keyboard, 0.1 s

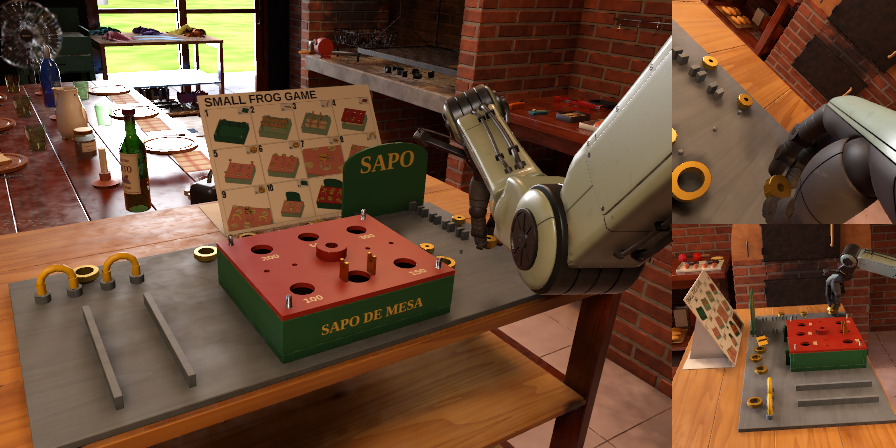R 277 417 940, -1 100 0, 74 0 67, 20, tips 20 35 148, 31 74 149, 8 74 150, -13 52 68. Base. Camera 522, 1 39 92, 100 -3 0

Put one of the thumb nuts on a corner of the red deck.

> a15 r7 s13 q4 x15 thumb 0 2 -1 index 0 -1 0 middle 0 -2 -1
